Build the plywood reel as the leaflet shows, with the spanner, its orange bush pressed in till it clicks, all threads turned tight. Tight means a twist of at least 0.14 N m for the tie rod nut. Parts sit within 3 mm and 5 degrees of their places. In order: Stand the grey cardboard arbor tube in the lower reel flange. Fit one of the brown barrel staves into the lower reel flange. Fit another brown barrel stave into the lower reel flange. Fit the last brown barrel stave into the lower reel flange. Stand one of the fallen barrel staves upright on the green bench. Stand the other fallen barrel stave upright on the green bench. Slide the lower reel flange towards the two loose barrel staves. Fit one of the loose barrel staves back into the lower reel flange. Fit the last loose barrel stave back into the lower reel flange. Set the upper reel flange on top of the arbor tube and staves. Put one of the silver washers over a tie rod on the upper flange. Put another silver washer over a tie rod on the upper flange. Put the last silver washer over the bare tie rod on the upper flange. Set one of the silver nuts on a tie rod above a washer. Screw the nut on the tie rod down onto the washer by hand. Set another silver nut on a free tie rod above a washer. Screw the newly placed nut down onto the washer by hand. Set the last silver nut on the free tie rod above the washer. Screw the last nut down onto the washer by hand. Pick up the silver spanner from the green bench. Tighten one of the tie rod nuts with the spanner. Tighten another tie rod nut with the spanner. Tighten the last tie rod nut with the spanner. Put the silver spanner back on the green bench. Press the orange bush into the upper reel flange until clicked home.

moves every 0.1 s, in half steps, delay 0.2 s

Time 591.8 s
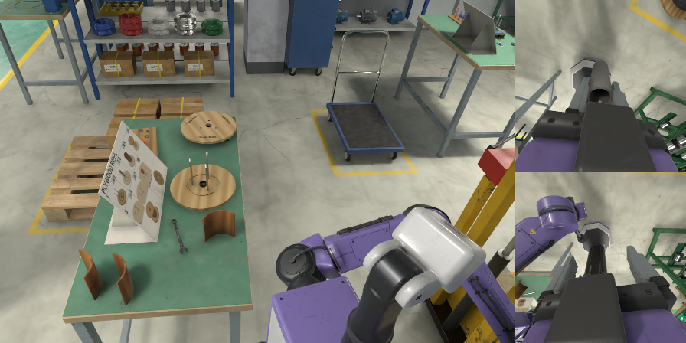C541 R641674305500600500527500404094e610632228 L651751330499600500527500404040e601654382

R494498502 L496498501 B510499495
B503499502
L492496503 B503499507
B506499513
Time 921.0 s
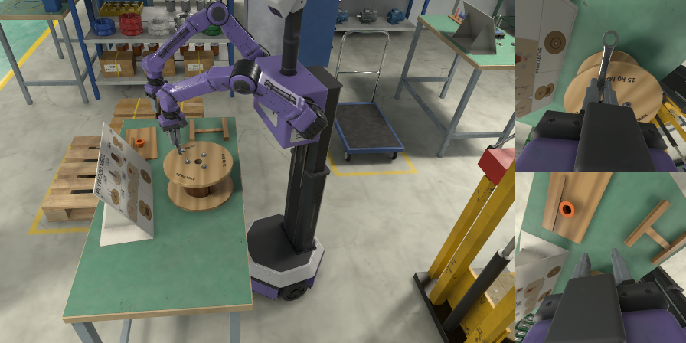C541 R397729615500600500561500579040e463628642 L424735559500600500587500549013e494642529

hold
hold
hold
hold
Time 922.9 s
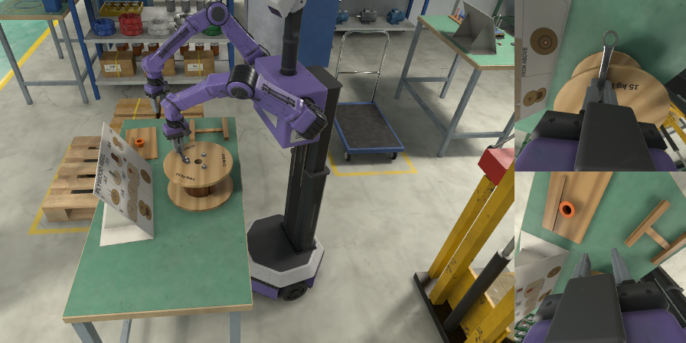C541 R398729615500600500561500579040e463628642 L427741556499600501587500548013e493644525

L525498506500538500500
L527500509499542498500
L529500508499544498500
L531500506499544498500
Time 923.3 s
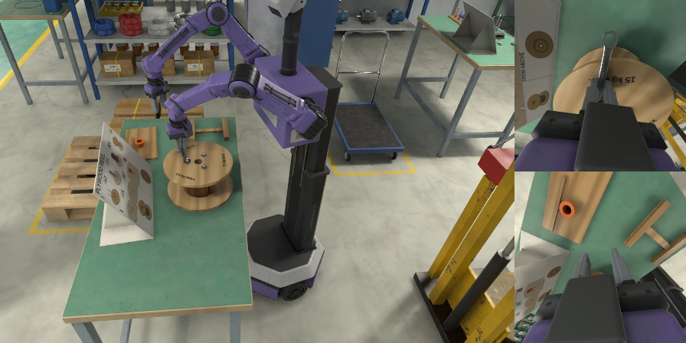C541 R397729616500600500561500579040e463628642 L430741557499600501594501534013e494642523

L529500505499546498500
L531498504499544498500
L531498501499546498500
L531498501499546498500
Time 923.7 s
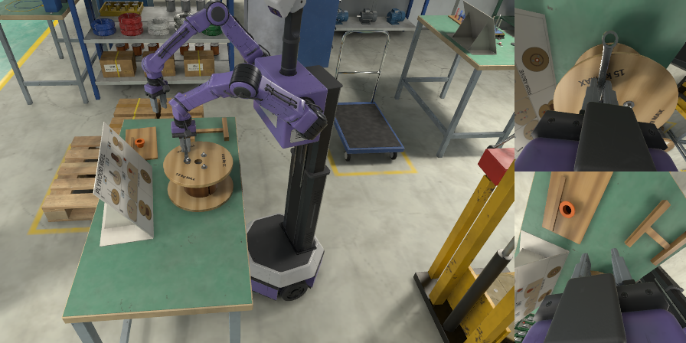C541 R397729615500600500561500579040e463628642 L435741558499600501600501508013e495641521

L530498499499544498500
L528500496499540498500
L520500497499528498500
hold
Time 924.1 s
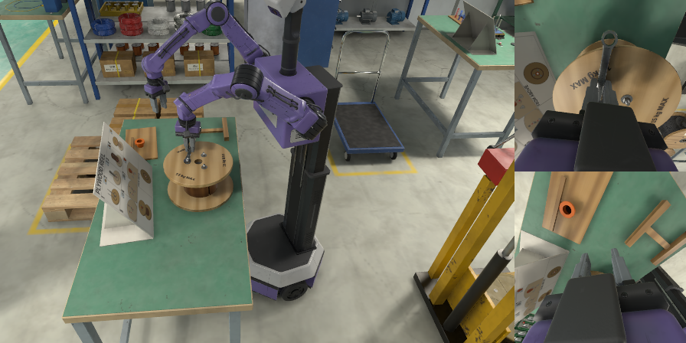C541 R397729615500600500561500579040e463628642 L439741559499600501599501488013e497640517

hold
hold
hold
L497498502500496500500
L492498506500488500500
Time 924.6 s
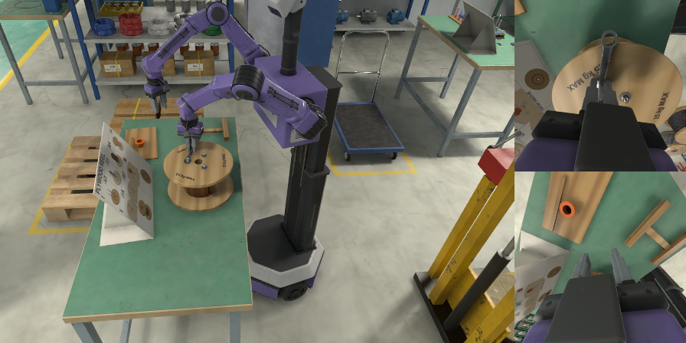C541 R397729615500600500561500579040e463628642 L440741558500600501598500482013e497640517

L489496519
L490492529
L494474528
L498456520
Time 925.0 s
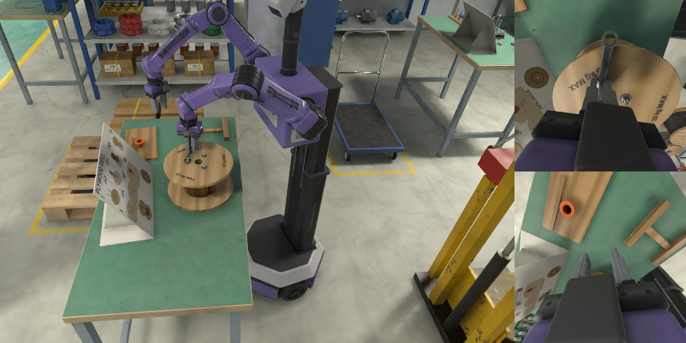C541 R398728615500600500561500579040e463628642 L439741560500600501599500487013e496640519

L511446514500506500500
L529448518500512500500
L562466530500522500500
L589482545500530500500
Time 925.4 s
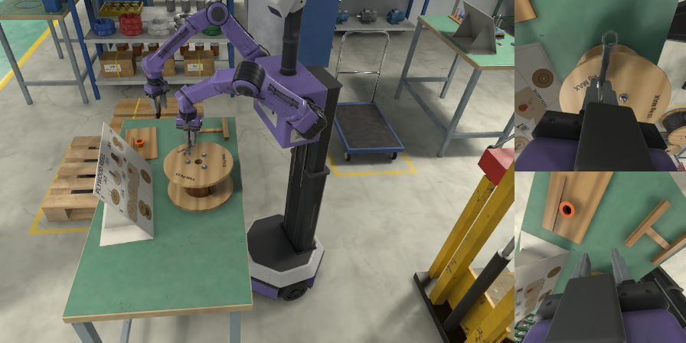C541 R397729615500600500561500579040e463628642 L440734563500600500599500485013e499637520

L602498552499534498500
L597506548500532497500
L573518534500526497500
L547526521502518499500
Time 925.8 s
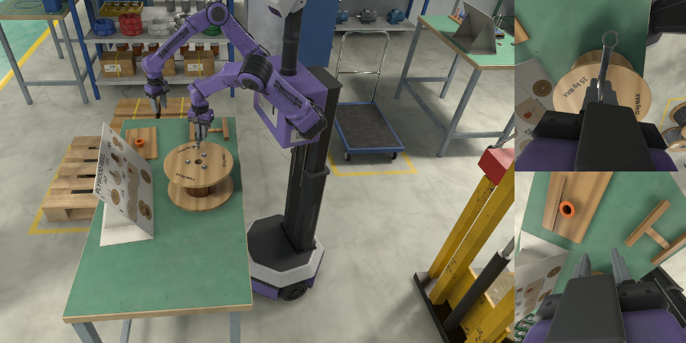C541 R398728616500600500561500579040e463629642 L455733572500600500594500467013e504632520

L523524510
hold
L502506503500502500500
hold
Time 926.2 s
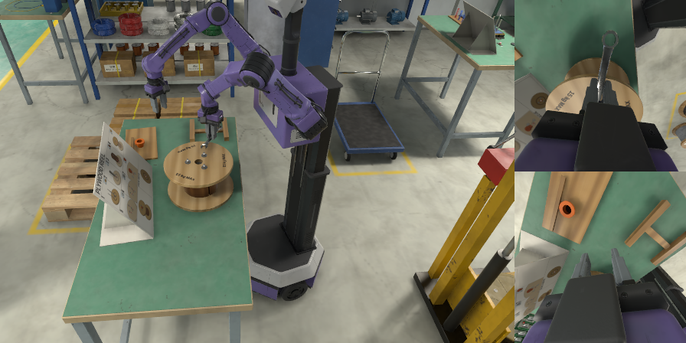C541 R397729615500600500561500579040e463628642 L460736573500600501592500462013e504632521

hold
hold
hold
hold
hold
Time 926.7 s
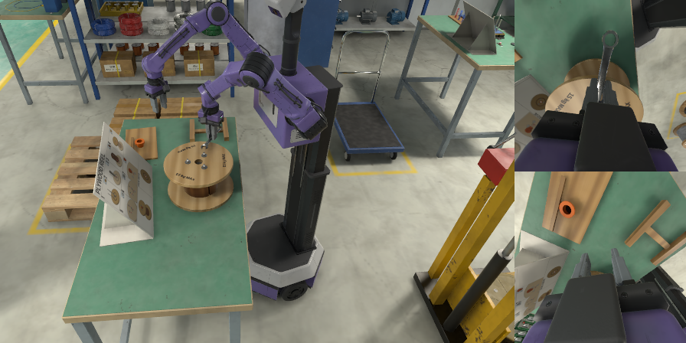C541 R397729615500600500561500579040e463628642 L460736574500600501592500461013e504632522

L502512496
L504524492
L505532491
L504528492
L502520493
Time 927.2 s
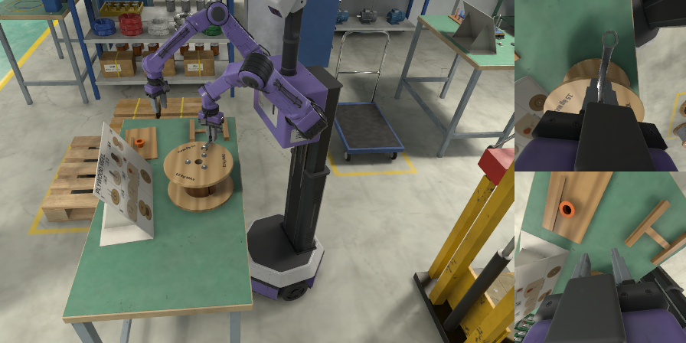C541 R398728615500600500561500579040e463628642 L460739573500600501592500461013e503633522

hold
L500504490
L498500484
L498500478
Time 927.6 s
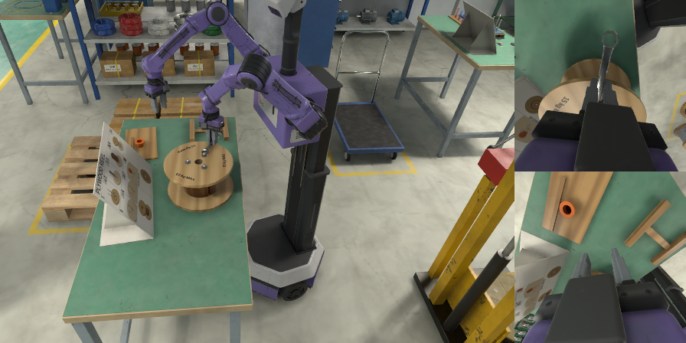C541 R398729615500600500561500579040e463628642 L460741572500600501592500461013e502633522

L499498476499504498500
L508498478499516498500
L516500482499528498500
L522500485500538500500
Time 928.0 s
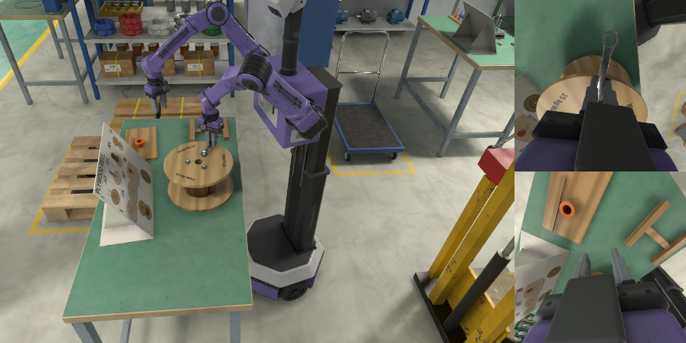C541 R397729615500600500561500579040e463628642 L460741569501600500591500459013e502633519

L523500484500542500500
L524498481500544500500
L522498480499544498500
L524498479499544498500
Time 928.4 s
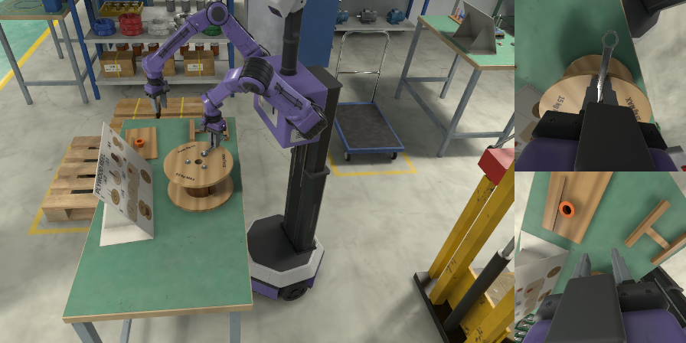C541 R398729616500600500561500579040e463628642 L464741566500600501579500438013e503633515

L523498477499546498500
L520500477500546500500
L520500477500546500500
L517500476500544500500
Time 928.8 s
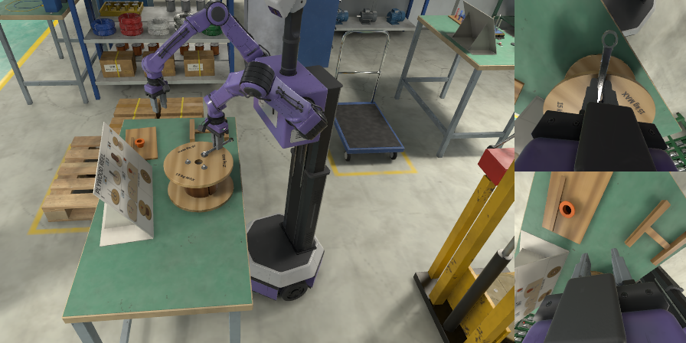C541 R398729615500600500561500579040e463628642 L467741563501600500562500422013e504634509

L514500479499540498500
L510500484499530498500
hold
L502500496
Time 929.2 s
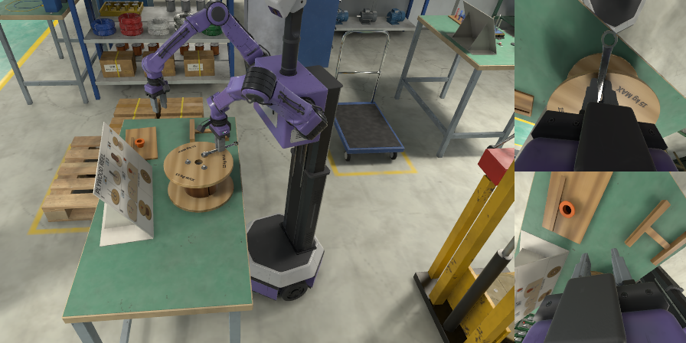C541 R398728615500600500561500579040e463628642 L469741560501600500548500412013e505635504

hold
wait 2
L499500506500496500500
L500498513500490500500
L509496521500488500500
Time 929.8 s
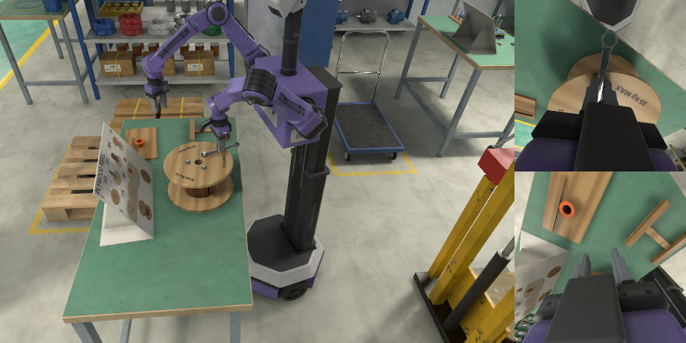C541 R398728615500600500561500579040e463628642 L470741560501600500546499411013e505636504

L517492528
L516474523
L513458513
L508448494501506502500
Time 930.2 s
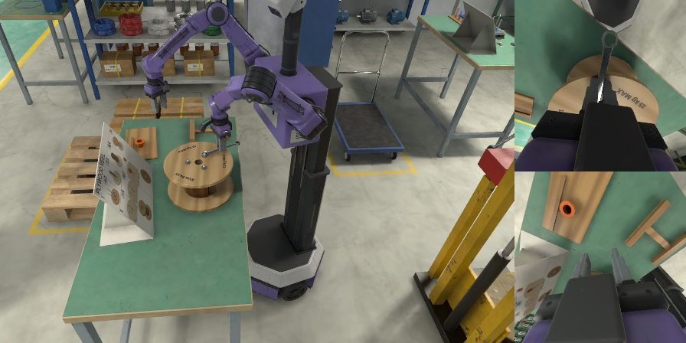C541 R397729615500600500561500579040e463628642 L471741563501600499551499414013e506634507

L509450473500510500500
L513466439500516500500
L518482410500520500500e550512409
L521496394500524500500e554522401
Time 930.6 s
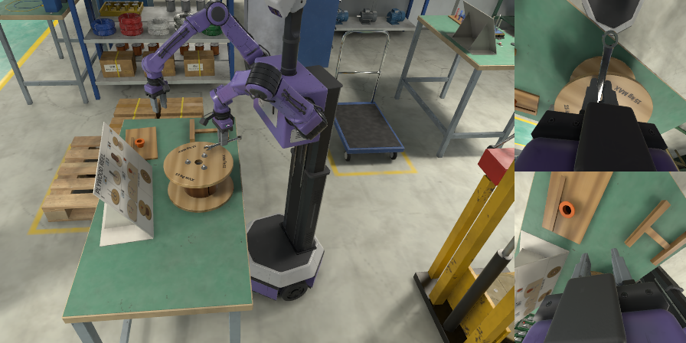C541 R397729615500600500561500579040e463628642 L473733560501600500547500412013e511631502

L521506397500522500500
L516520421499518498500
L512526450499512498500
L507524477499508498500
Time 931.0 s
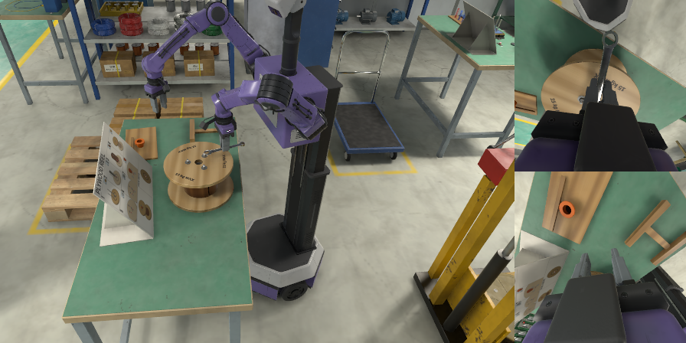C541 R398728615500600500561500579040e463628642 L476733545500600501536500407013e519635487

hold
hold
hold
hold
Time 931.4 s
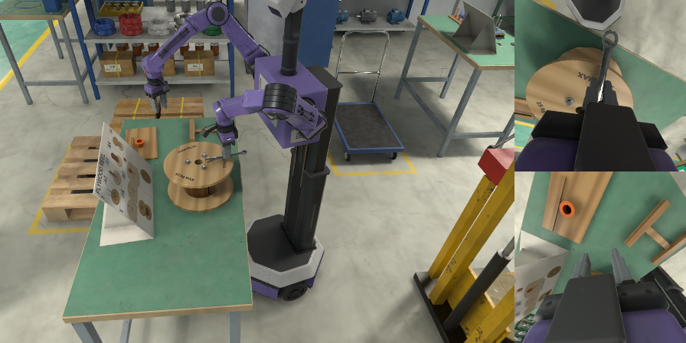C541 R397729616500600500561500579040e463628642 L477736542501600500533500405013e520637485

hold
hold
hold
hold
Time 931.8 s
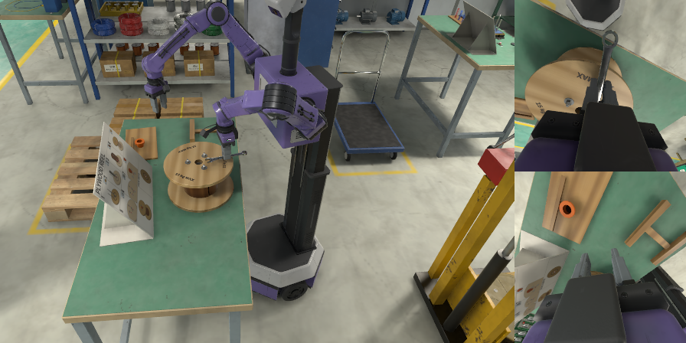C541 R398728615500600500561500579040e463628642 L477736542501600500533500405013e520637485

L499514496500502500500
L497526492
L495532491
L495530491
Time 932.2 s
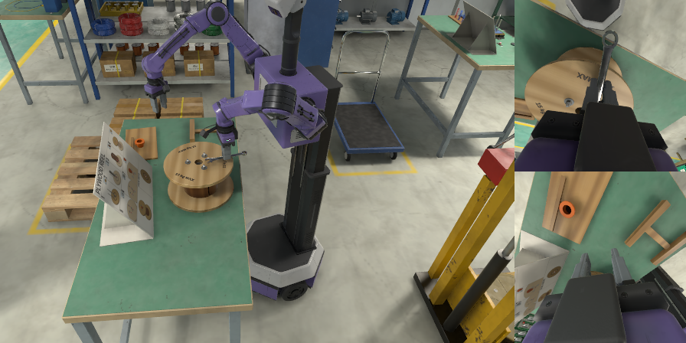C541 R398728615500600500561500579040e463628642 L476738541501600500532500405013e519637485

hold
L498510497500502503500
L493502495
L488500492
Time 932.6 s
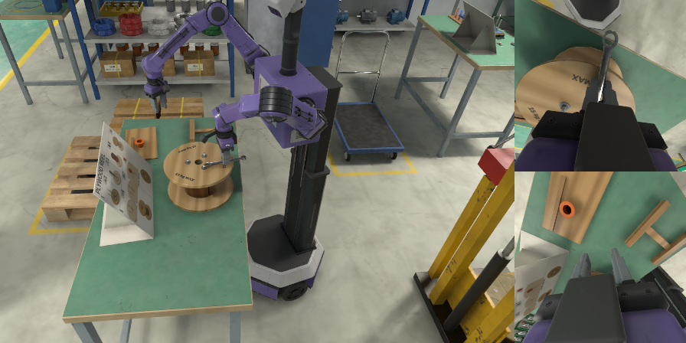C541 R397729615500600500561500579040e463628642 L476741540501600500531500405013e517639485

L482500486
L480500485500504500500
L488500482500516500500
L495500478500528500500
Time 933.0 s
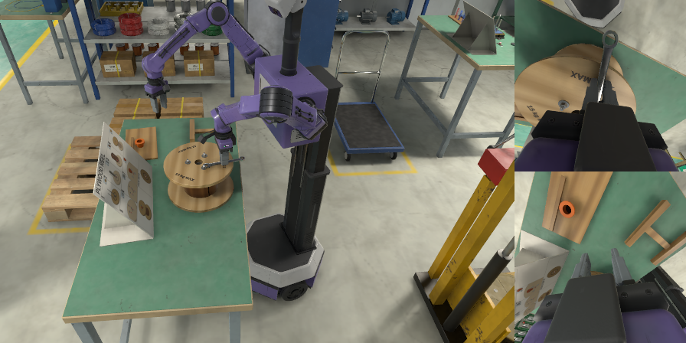C541 R398729615500600500561500579040e463628642 L473742538500600500530500405013e517640484

L503498475500538500500
L505498473500542500500
L503498472499542498500
L500498472498544501500
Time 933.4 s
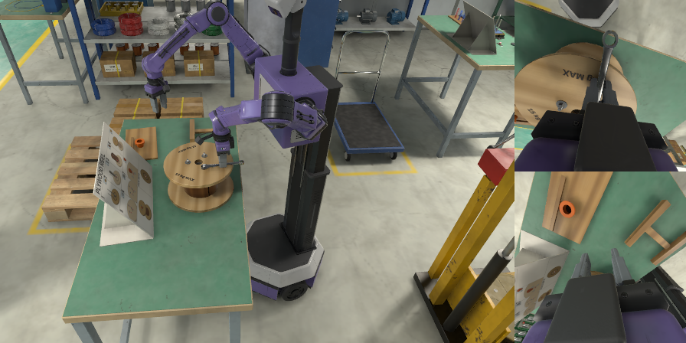C541 R398728615500600500561500579040e463628642 L473742535500600500514500401013e519642480

L500500472498544501500e518526468
L498500471498544501500
L496500472500544500500
L495500471500544500500
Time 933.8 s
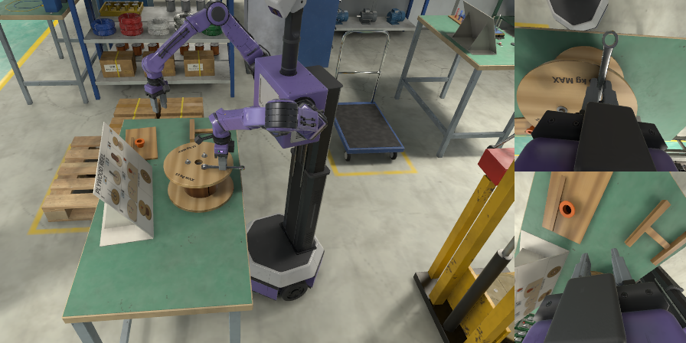C541 R398728615500600500561500579040e463628642 L474741530500600500487500401013e522646475

L493500472500542500500
L493500475500538500500
L495500484498528501500
L497500490
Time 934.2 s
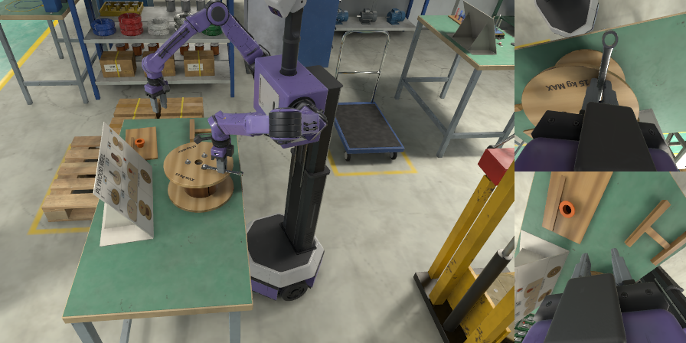C541 R398728615500600500561500579040e463628642 L473741526500600500466500406013e525650471

hold
hold
hold
L504498505500494500500
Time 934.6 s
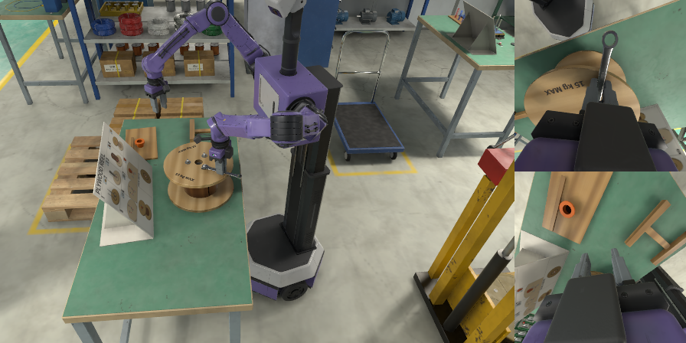C541 R398729615500600500561500579040e463628642 L473741525500600500462500408013e525650470

L511498507500486500500
L522496508
L529490505
L527472502500496500500
L519454498500496500500
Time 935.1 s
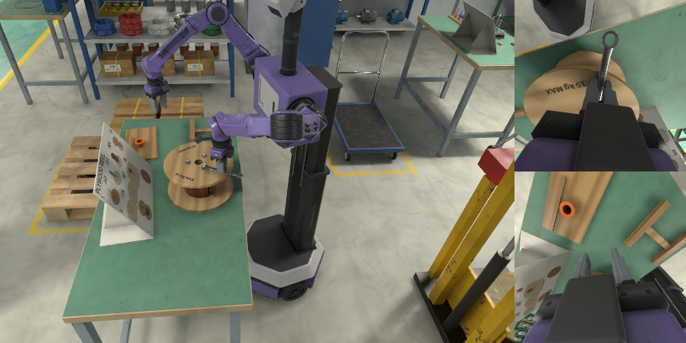C541 R397729615500600500561500579040e463628642 L474741526500600499467499406013e526649471

L508440488502482499500e540482496
L499438473499466498500e545482495
L491460446499444498500e546494487
L485490417499428498500e546506481
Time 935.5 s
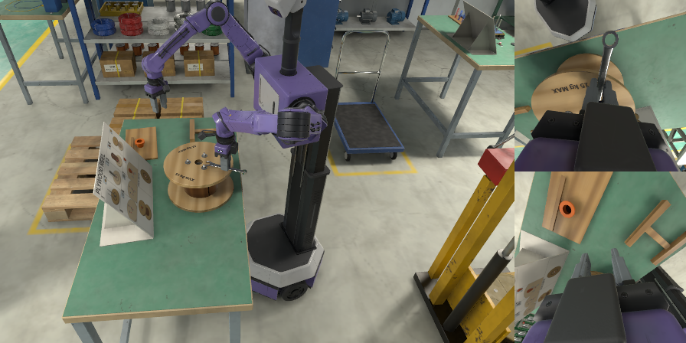C541 R398728615500600500561500579040e463628642 L477734525500600500472500404013e533646470

L481524392500414500500
L478546375500402500500
L468560370500392500500
L458564373498382501500
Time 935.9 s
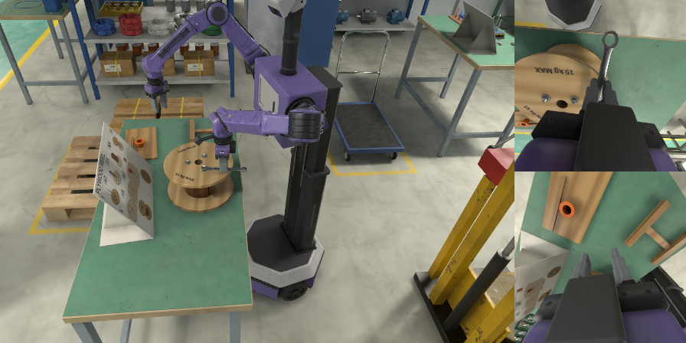C541 R398729615500600500561500579040e463628642 L475734510501600500517500401013e540648467

L441566383497376500500
L427566395497374500500e440508512
L408566410497374500500e413510523
L394568424497376502500e397520531
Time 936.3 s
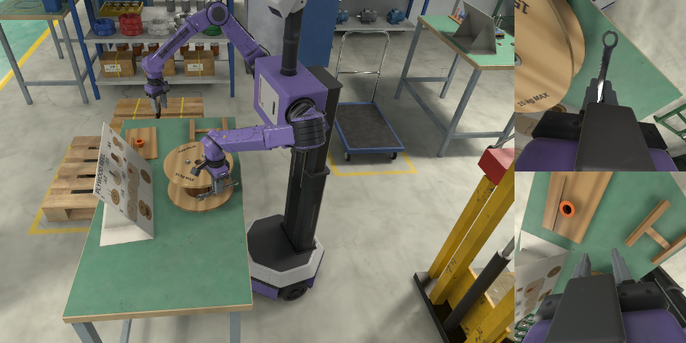C541 R398728615500600500561500579040e463628642 L468743493501600501567500426013e536650467

L379568438497382502500
L372568448497390502500
L375576458498400504500
L390588467498410504500
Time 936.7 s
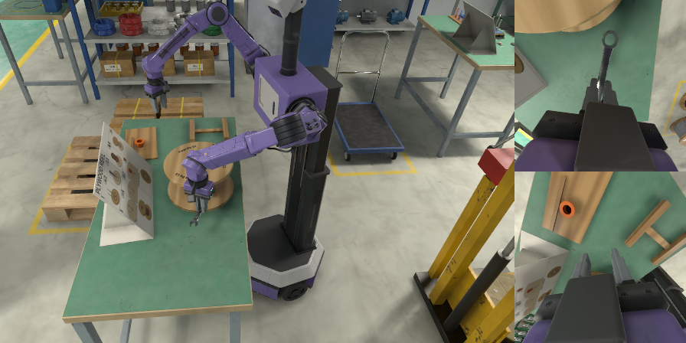C541 R398728615500600500561500579040e463628642 L452753480502600500599499483013e519654472

L421604478498430504500
L452610487498450504500
L478598495
L490576500
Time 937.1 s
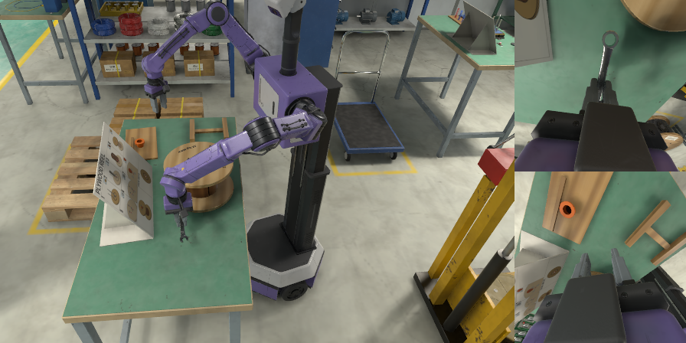C541 R397729615500600500561500579040e463628642 L436767475501600500596499530013e504666479

L497546502
L500524503500498500500
hold
hold
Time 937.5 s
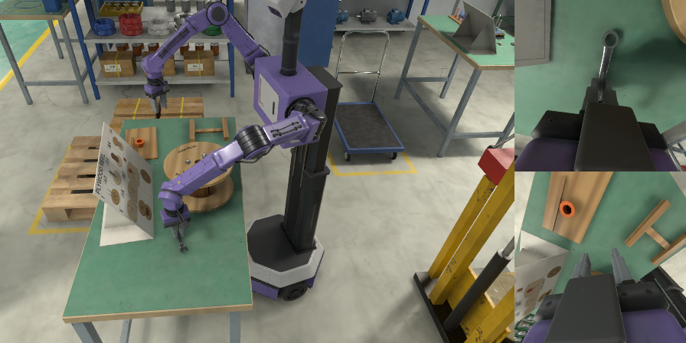C541 R398728615500600500561500579040e463628642 L435779474500600500593500537013e500672480

hold
R497490500500502500522 L498500501500500500517
R489484499500506500500 L498496501
R473500498500510500500 L498480501
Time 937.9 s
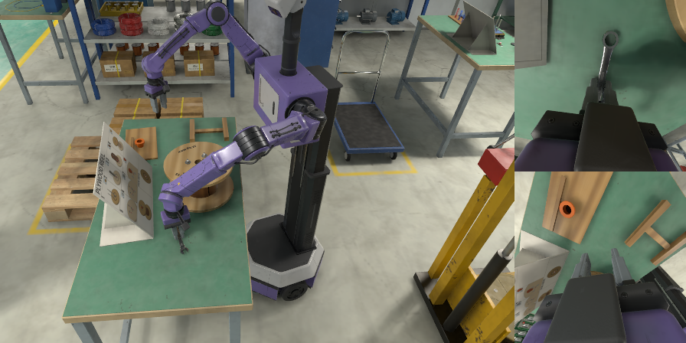C541 R398728615500600500561500579045e463628642 L435779474500600500593500538013e500672480

R456526496500512500500e461534490 L500458500500500500510
R437560494500518500500 L505430496
R421582494500522500500 L511412489e536444481
R413596493500526500500 L525398470
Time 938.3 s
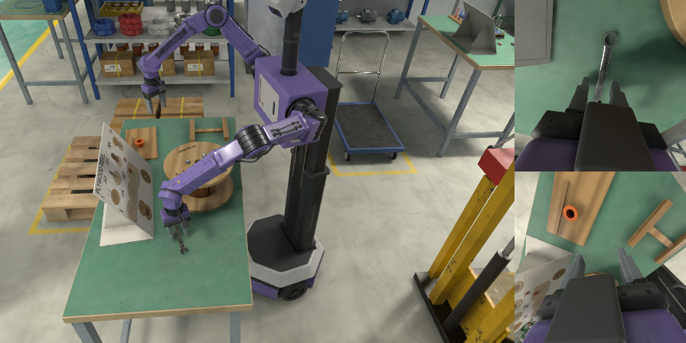C541 R390732615500600500567500574062e459632641 L435772474500600500593500538040e501669480

R410600492498526501500 L540394453
R410602490500526503500 L556394438
R414602491500524503500 L562398430
R430602492500520503500 L567398427
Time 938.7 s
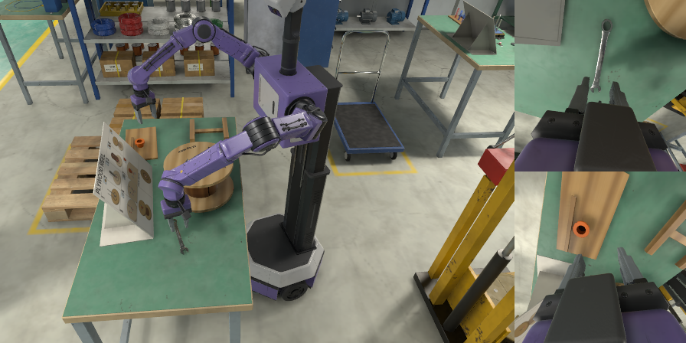C541 R376748613501600500577499564062e447648635 L441756467500600500592501538040e511659475

R448598495500516503500 L567400427
R469582496 L567400427
R486562498 L568400425e587474475
R496536498 L565404428
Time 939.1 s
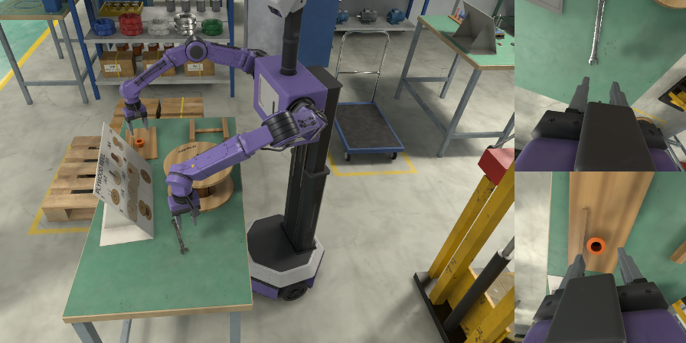C541 R368762612501600500582499558062e440667632 L451740456499600500593501538040e525651470

L562414433
L554434442
L542460454
R498502501 L528490468
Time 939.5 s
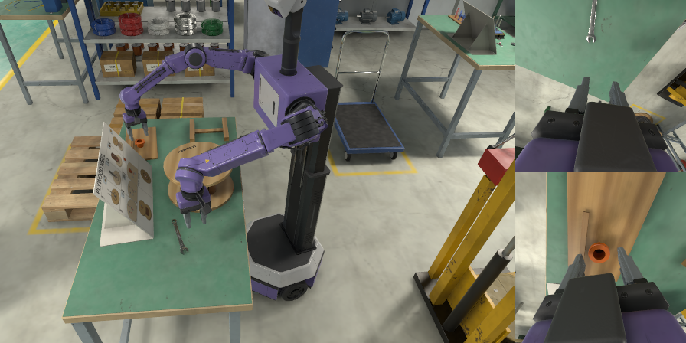C541 R368765612500600500582500557062e439670631 L459728447499600500593501538040e537648468

L517512479
L510516490
L505512496
hold
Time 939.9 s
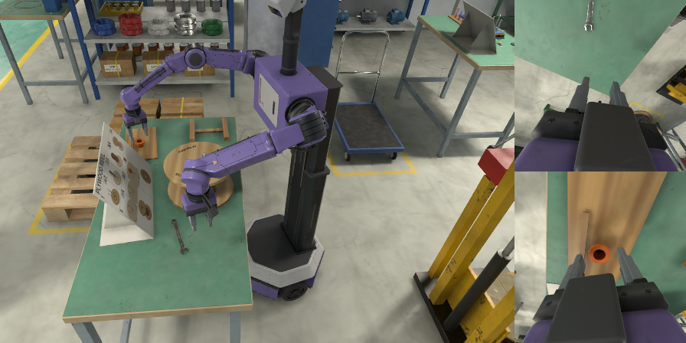C541 R368766612500600500582500557062e439670631 L463728443500600500593500538040e540649467

hold
L500500500
hold
R502502499500500500496
R502512493
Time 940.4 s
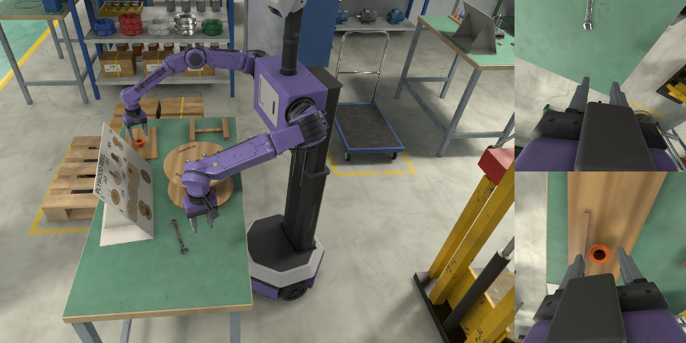C541 R368766612500600500582500557059e439670631 L463729442500600500593500538040e540649466

R503524488
R501532489
R502534493
R500526497500502500500
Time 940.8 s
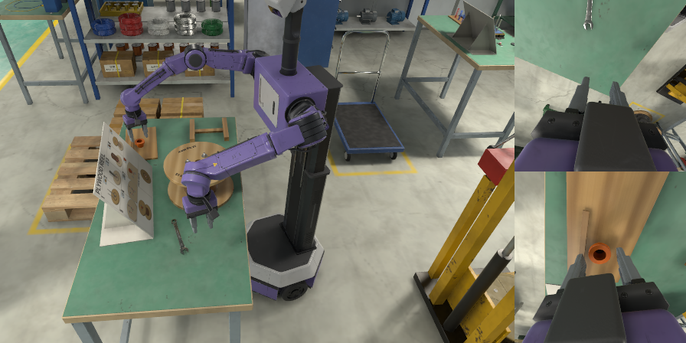C541 R368769611500600500582500557058e439673630 L463729442500600500593500538040e540649466

hold
hold
hold
hold
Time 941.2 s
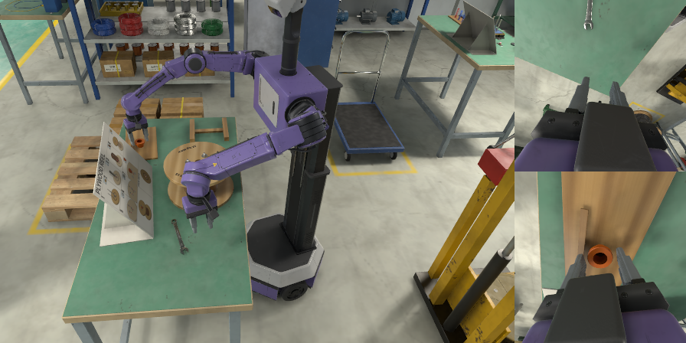C541 R368772611500600500582500557058e439675630 L463729442500600500593500538040e540649466

R500500500500500500460
R500500500500500500460
R500500500500500500460
R500500500500500500490
R500500500500500500490
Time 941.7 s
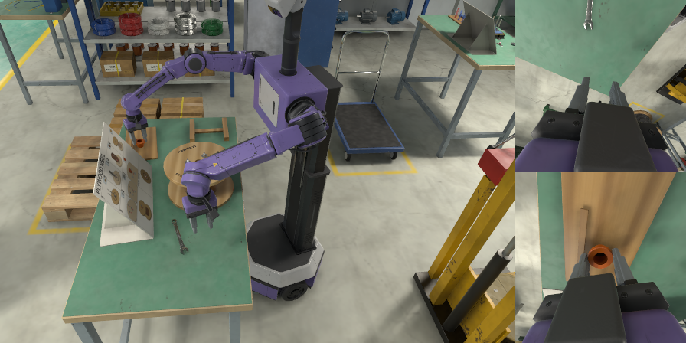C541 R368772611500600500582500557044e439675630 L463729442500600500593500538040e540649466

R501500502500500500490
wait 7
R498500501
hold
hold
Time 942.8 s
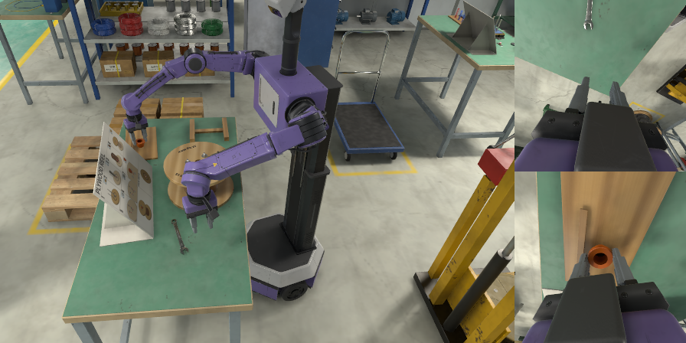C541 R368772611500600500582500557044e439675630 L463729442500600500593500538040e540649466

hold
R500476500
R505450496
R516418485
R535400470
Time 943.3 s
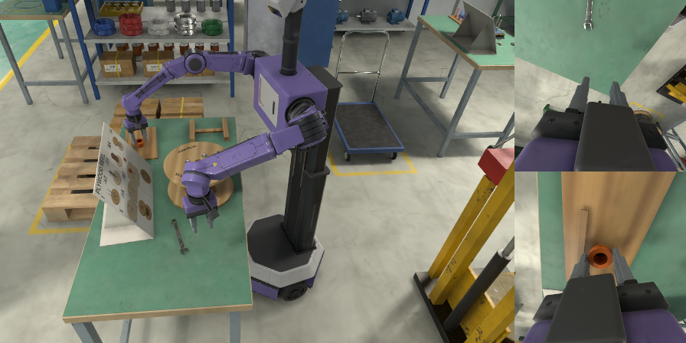C541 R368769611500600500582500557044e439673630 L463729442500600500593500538040e540649466

R559402448
R581414431
R595430417e552402472
R603440411
